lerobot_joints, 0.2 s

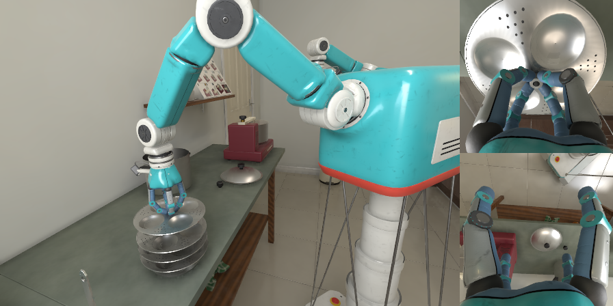R joints 92 36 -48 96 100 -115 -8, 409 -89 383, 0 0 -100, 0 100 0, 126, tips 0 -73 123, 72 0 123, 0 72 123, -72 0 123. L joints 4 130 -60 106 -43 39 -33, 192 649 155, 0 -2 -100, 100 -3 0, 10, tips 0 11 121, 11 0 121, 0 -13 121, -13 0 121. Torso joints 484. Base. Camera -364 736 467, 86 -42 -29, -45 -89 -5
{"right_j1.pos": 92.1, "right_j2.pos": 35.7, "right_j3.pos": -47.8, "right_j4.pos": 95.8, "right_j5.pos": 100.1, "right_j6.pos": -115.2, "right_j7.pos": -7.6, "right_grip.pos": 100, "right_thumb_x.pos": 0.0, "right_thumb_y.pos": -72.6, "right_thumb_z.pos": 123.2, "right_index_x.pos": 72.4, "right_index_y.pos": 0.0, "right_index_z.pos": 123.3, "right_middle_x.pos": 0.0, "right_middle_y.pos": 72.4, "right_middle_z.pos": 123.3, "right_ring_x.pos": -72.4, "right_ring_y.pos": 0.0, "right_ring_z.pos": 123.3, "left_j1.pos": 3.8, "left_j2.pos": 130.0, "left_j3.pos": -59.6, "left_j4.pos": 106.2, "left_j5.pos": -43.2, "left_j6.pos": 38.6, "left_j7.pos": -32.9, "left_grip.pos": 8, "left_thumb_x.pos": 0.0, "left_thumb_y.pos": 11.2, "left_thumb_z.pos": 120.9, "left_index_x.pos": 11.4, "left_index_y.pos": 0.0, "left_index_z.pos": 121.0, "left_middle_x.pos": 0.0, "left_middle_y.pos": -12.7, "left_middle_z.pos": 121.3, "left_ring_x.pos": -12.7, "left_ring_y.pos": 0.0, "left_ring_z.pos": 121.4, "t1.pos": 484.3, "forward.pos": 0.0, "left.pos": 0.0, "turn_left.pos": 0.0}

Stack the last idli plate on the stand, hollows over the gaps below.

{"right_j1.pos": 92.1, "right_j2.pos": 35.7, "right_j3.pos": -47.8, "right_j4.pos": 95.8, "right_j5.pos": 100.1, "right_j6.pos": -115.2, "right_j7.pos": -7.6, "right_grip.pos": 100, "right_thumb_x.pos": 0.0, "right_thumb_y.pos": -72.5, "right_thumb_z.pos": 123.2, "right_index_x.pos": 72.3, "right_index_y.pos": 0.0, "right_index_z.pos": 123.3, "right_middle_x.pos": 0.0, "right_middle_y.pos": 72.3, "right_middle_z.pos": 123.3, "right_ring_x.pos": -72.3, "right_ring_y.pos": 0.0, "right_ring_z.pos": 123.3, "left_j1.pos": 3.7, "left_j2.pos": 129.8, "left_j3.pos": -59.6, "left_j4.pos": 106.2, "left_j5.pos": -43.3, "left_j6.pos": 38.4, "left_j7.pos": -32.8, "left_grip.pos": 0, "left_thumb_x.pos": 0.0, "left_thumb_y.pos": -6.6, "left_thumb_z.pos": 108.3, "left_index_x.pos": -12.5, "left_index_y.pos": 0.0, "left_index_z.pos": 104.2, "left_middle_x.pos": 1.0, "left_middle_y.pos": 13.3, "left_middle_z.pos": 102.3, "left_ring_x.pos": 13.9, "left_ring_y.pos": 0.0, "left_ring_z.pos": 102.8, "t1.pos": 484.3, "forward.pos": 0.0, "left.pos": 0.0, "turn_left.pos": 0.0}
